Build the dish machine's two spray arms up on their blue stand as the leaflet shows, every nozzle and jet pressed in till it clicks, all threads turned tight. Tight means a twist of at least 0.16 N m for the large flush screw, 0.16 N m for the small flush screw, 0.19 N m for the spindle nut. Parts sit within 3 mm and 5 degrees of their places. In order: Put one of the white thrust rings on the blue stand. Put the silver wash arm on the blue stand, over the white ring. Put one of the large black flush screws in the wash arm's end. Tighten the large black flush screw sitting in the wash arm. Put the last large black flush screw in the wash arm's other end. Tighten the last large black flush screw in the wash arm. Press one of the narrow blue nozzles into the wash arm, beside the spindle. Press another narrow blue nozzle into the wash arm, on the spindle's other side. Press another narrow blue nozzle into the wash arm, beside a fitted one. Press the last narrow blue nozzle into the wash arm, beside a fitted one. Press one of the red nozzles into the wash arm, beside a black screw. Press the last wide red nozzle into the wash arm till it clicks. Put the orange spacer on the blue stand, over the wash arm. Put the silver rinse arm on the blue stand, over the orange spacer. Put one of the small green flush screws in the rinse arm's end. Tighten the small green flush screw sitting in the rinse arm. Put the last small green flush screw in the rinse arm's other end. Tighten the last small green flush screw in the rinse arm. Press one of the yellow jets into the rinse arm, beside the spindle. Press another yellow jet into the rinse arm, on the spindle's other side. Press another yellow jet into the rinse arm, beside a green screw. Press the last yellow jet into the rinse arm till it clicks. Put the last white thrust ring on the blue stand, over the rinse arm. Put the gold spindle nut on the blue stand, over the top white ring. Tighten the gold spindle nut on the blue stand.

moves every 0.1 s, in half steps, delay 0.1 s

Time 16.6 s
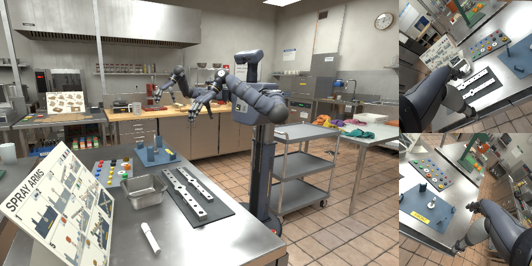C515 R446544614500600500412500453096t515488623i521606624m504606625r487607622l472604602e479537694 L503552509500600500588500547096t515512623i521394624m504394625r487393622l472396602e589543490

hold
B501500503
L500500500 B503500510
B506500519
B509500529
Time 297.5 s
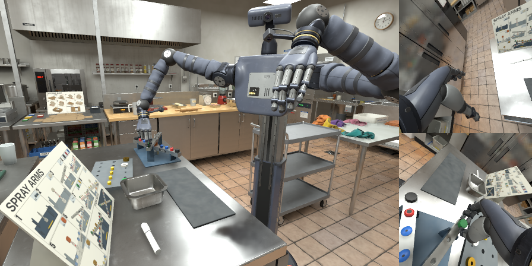C515 R432592533500600500498500400016t514531624i524563625m506561623r490540561l479540555e462476579 L552517380500600500560500580096t515512623i521394624m504394625r487393622l472396602e638508398

R499498496500552500500t503519494m500494498l500500498e520498535
R499498496500540500500t503518494r500501497l500501498
R499498496500538500500t503517495i499491498l500501498
R500498497501538502500t503516495i499492498m500495499
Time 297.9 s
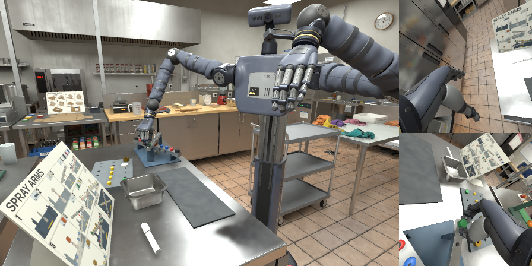C515 R432592533501600500467500406016t514530624i524563625m506561624r490540558l479540553e466477587 L552517379500600500560500580096t515512623i521394624m504394625r487393622l472396602e638508398

R500498497501534502500t504515496i499493498m500496499r499501499
R502498496500530500500t504514496m500497499r499501499l500501499
R502500496500528500500t503512497i498494498
R499500496500526500500t503511497i499495498m500498499r500501499
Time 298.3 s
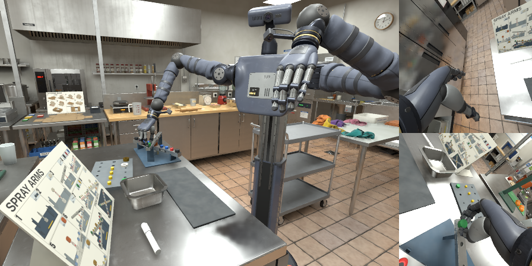C515 R432592533500600500442500418017t514530624i524563625m506561624r490542557l478542551e472485599 L552517379500600500560500580096t515512623i521394624m504394625r487393622l472396602e638508398

R499500496500526500500t503510497
R500500497500528500500i499496499m500499500r500502499
R501498494500528500500i499495499m500498499
R499500496500532500500t504514496i498494498m500497498
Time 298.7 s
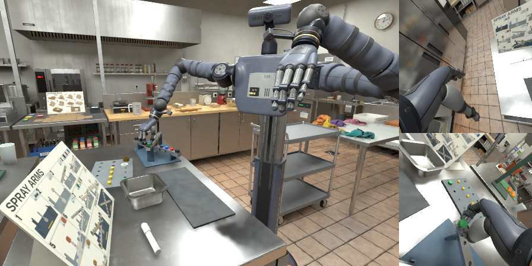C515 R432592533501600500428501430017t514530624i524563625m506562624r490543556l478542551e474490603 L552517379500600500560500580096t515512623i521394624m504394625r487393622l472396602e638508398

R499500496500558500500e494516499
R499498496501586502500i499494498m500497499
R498498497501600502500t504515496i499493498m500496499
R498498497501604502500t504517495i499492498m500495499
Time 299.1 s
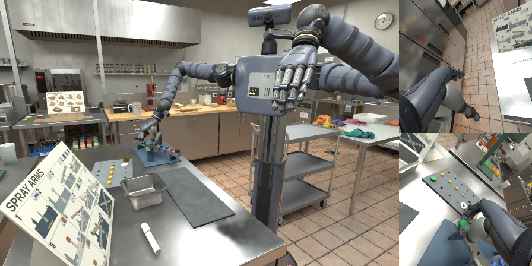C515 R432592533501600500401501483017t514530624i524563625m506562624r490543556l478542551e471496601 L552517379500600500560500580096t515512623i521394624m504394625r487393622l472396602e638508398

R498500497501606502500
R498500497501604502500t504516495
R498500497501604502500t504515495
R499500498500604500500t504514496m501496498
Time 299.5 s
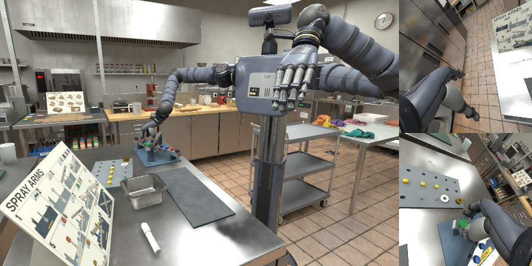C515 R432592533500600499413500549017t514531624i524563625m505561624r490543556l478542551e464508590 L552517379500600500560500580096t515512623i521394624m504394625r487393622l472396602e638508398

R499500498502604499500t504513496i499493498
R497500500502598499500e476530448
R497500500502562499500t503512497m500496499
hold
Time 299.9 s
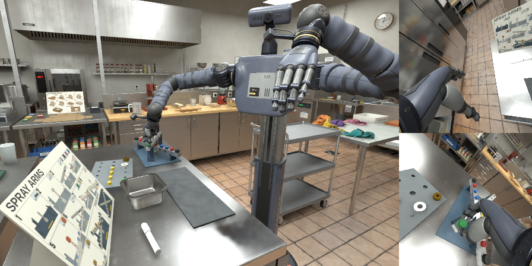C515 R432592533501600500470500595017t515530624i524563625m506562624r490543556l478542551e459515580 L552517379500600500560500580096t515512623i521394624m504394625r487393622l472396602e638508398

hold
Rt503510498i499495499m500497499
R498500501498498501500t501503499i500498499m500499499
R497500500500494500500t500499500i500501500m500501500
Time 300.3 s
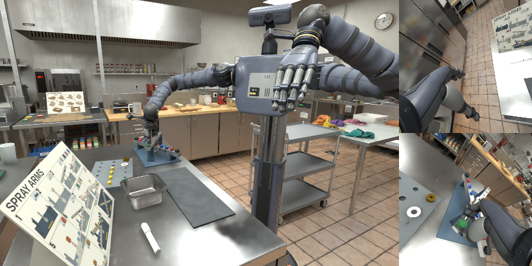C515 R432592533501600500471500596017t515530624i524563625m506562624r490543556l478542551e459515579 L552517379500600500560500580096t515512623i521394624m504394625r487393622l472396602e638508398

R497500500500484500500t500498500i500502500m500503500
R497500500498450501500t500497500i500504500m500504500
R500500500500416500500t500497500i500504500m500504500
R501500502501400502500
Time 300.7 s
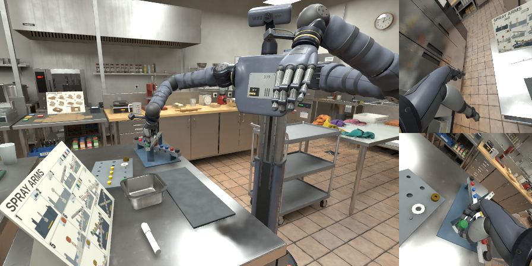C515 R432592532500600500446501584024t514527624i524566625m506565624r490543556l478542551e461512585 L552517379500600500560500580096t515512623i521394624m504394625r487393622l472396602e638508398

R503498500498396501500m500502500r500498502l500499502
R503498500500396500500t501499500i500501500m500502500r500499503l501498503
R500500500500396500500r500498506l501498506
R500500500497396500500m500501501r500499504l500499504
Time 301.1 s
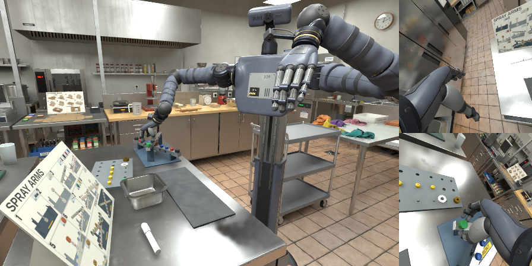C515 R432592532500600501402500522028t515525624i524569625m506568624r490542558l478540553e468501597 L552517379500600500560500580096t515512623i521394624m504394625r487393622l472396602e638508398

R502500499497398500500t500499500m500501501r500497504l500499503
R502498499498402501500r500498503l500500502e531460527
R501500502499406498500r500499503
R498498501497430500500l501500502
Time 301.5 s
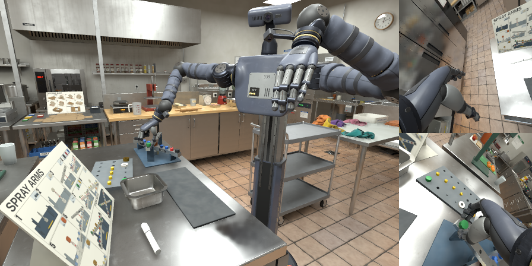C515 R432592532500600501414501448029t515525624i524569625m506569625r490539563l478539557e474491603 L552517379500600500560500580096t515512623i521394624m504394625r487393622l472396602e638508398

R497498500498460501500
R498500501500476500500r500501501
R500500500499478498500r500501501l500500501
R500498500497478500500
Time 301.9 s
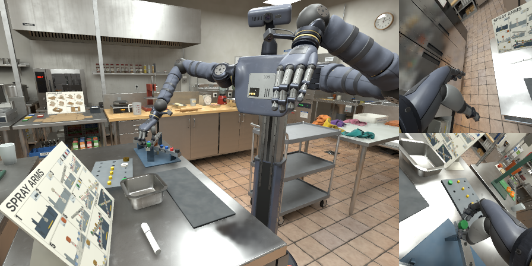C515 R432592532500600501437501423030t515525624i524569625m506569625r490540565l479539559e473487601 L552517379500600500560500580096t515512623i521394624m504394625r487393622l472396602e638508398

R498498501500480500500r500500501
R500500503500480500500
R498500501500480500500
R499500498498478501500
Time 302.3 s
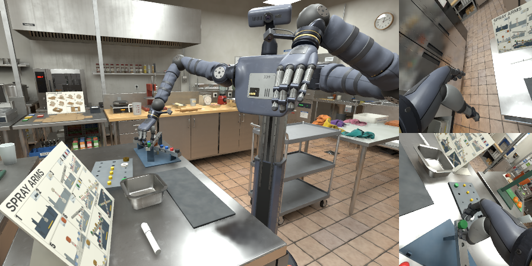C515 R432592533500600500448500415030t515525624i524569625m506569625r490540566l479539560e470481595 L552517379500600500560500580096t515512623i521394624m504394625r487393622l472396602e638508398

R499500498500474500500
R502500499500462500500
R502500499500450500500e472480442
R503500500499446498500
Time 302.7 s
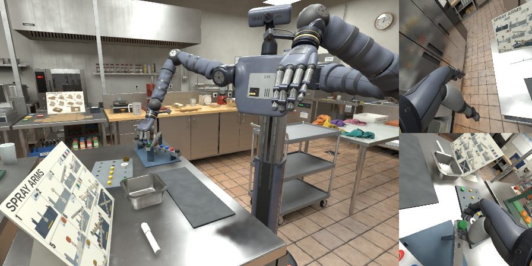C515 R432592532499600500476500403030t515524624i524569625m506569625r490540566l479539560e464475583 L552517379500600500560500580096t515512623i521394624m504394625r487393622l472396602e638508398

R501500502499434498500
R501500502500414500500
R501500502502402499500
R501500502502398499500
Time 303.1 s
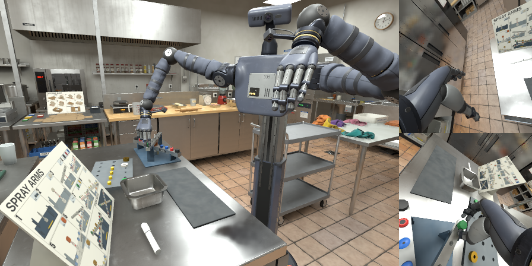C515 R432592532500600500537500407030t515524624i524569625m506569625r490540566l479539560e459478571 L552517379500600500560500580096t515512623i521394624m504394625r487393622l472396602e638508398

R503500500500422500500
R503500500499462498500
hold
hold
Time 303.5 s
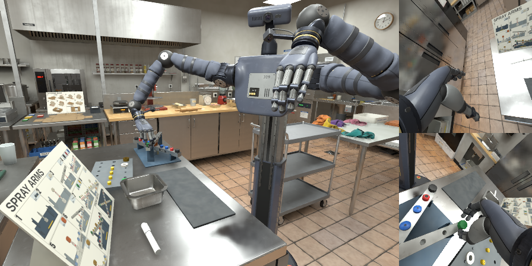C515 R432592532500600500568500427030t515524624i524569625m506569625r490540566l479539560e456481565 L552517379500600500560500580096t515512623i521394624m504394625r487393622l472396602e638508398

R500500500
hold
hold
hold
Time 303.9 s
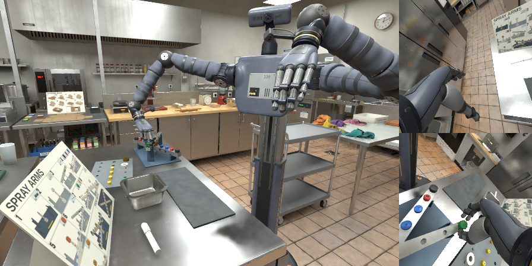C515 R432592532501600500568499426030t515524624i524569625m506569625r490540566l479539560e456481565 L552517379500600500560500580096t515512623i521394624m504394625r487393622l472396602e638508398

R500498500500502500500t500504500i500496500m500495500
R500498500500504500500
R500500500500504500500t500504500i500495500m500495500
R499500498500504500500t500504500i499496500m500497500
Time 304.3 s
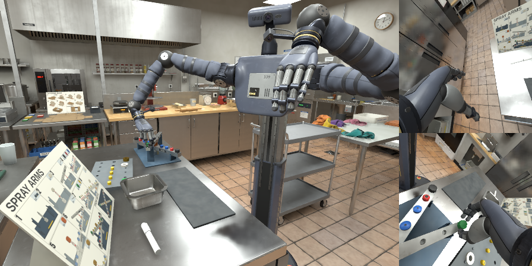C515 R432592532501600500566499425023t515527624i524566625m506565625r490540566l479539560e456481565 L552517379500600500560500580096t515512623i521394624m504394625r487393622l472396602e638508398

R499500498500506500500t500502500i499499500
R500500500501516502500t501510497i499496499m500495498r500500498l500500498e503492505
R500500500501550502500t502519494i499492497m500492496r500500497
R499500498500584500500t502519494i499491497m500492496l501500497
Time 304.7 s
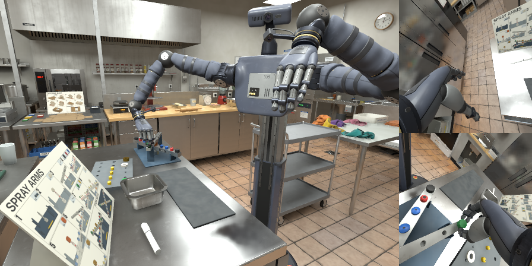C515 R432592532500600500557500418018t515529624i524564625m506561625r490540565l478539559e457479568 L552517379500600500560500580096t515512623i521394624m504394625r487393622l472396602e638508398

R502500499498600501500t502515495m500495498r500500497
R502498499498600501500t502517495i498491498r500500497l501501497
R502498496500576500500
R501500494500550500500t503516496r500500497l500500498e517496532
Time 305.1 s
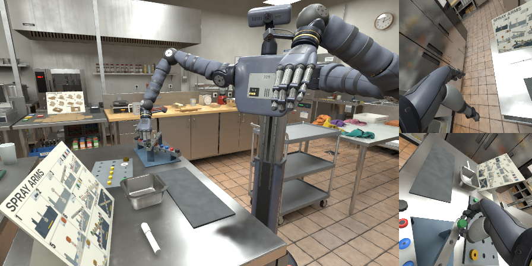C515 R432592533500600500485500401016t513530624i524563625m506560624r490540561l479540555e464476582 L552517380500600500560500580096t515512623i521394624m504394625r487393622l472396602e638508398

R499500496500538500500t504515496i499493498m499496499r500500497l500500498
R499498496500536500500t505513496i499495498m499498499l500500498
R500498497500536500500t505512497m500499500r500501498l500501498
R500500497500534500500t504509498i499497499m500501500r500501498l500501498
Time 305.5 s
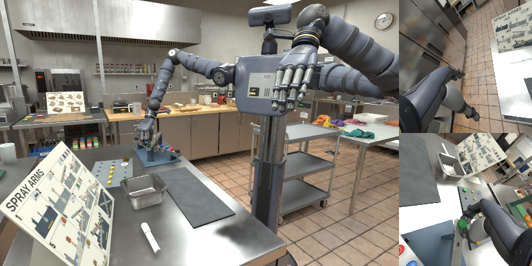C515 R432592533500600500457500409017t513529624i524563625m506559624r490540558l479540553e467478590 L552517379500600500560500580096t515512623i521394624m504394625r487393622l472396602e638508398

R500500497500530500500t504509498
R501500494500528500500i499495499m500499500r499501499l500501499
R501500494500526500500t504510498l500501499
R501500494498524501500
